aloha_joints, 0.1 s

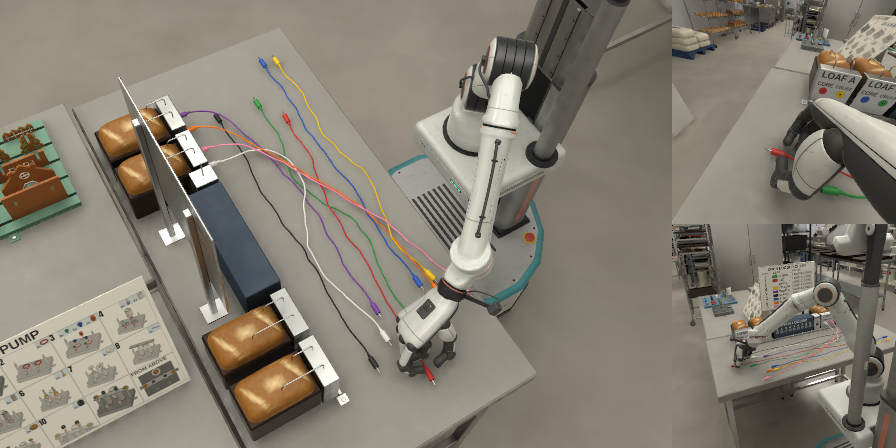R joints -48 27 104 -71 22 116, 560 511 17, 5 43 -90, 99 -12 0, 10, tips 24 44 155, 25 89 157, 9 62 105, -14 57 94, -31 55 85. Torso joints 414. Base. Camera 1070 840 1583, -29 -42 -86, -86 51 4
[-0.844, 0.464, 1.818, -1.234, 0.385, 2.026, 0.07, 0.024, 0.044, 0.155, 0.025, 0.089, 0.157, 0.009, 0.062, 0.105, -0.014, 0.057, 0.094, -0.031, 0.055, 0.085, 0.414, 0.000, 0.000, 0.000]

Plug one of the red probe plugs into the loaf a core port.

[-0.846, 0.508, 1.797, -1.306, 0.376, 2.108, 0.07, 0.024, 0.044, 0.155, 0.025, 0.090, 0.157, 0.009, 0.062, 0.105, -0.014, 0.058, 0.093, -0.030, 0.055, 0.085, 0.414, 0.000, 0.000, 0.000]
